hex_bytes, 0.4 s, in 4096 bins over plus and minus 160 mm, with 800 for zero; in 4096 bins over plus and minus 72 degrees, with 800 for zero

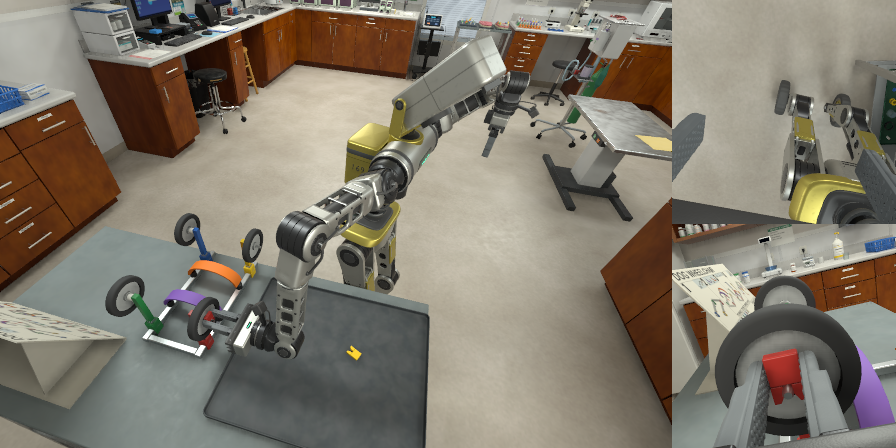R -279 713 414, -96 0 27, 27 0 96, 23. L 550 495 968, 0 100 0, -50 0 -87, 110. Base. Camera 883, 3 67 74, 100 -5 0

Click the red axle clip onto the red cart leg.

7F8805804800800800A2C800800800800800800000800800800
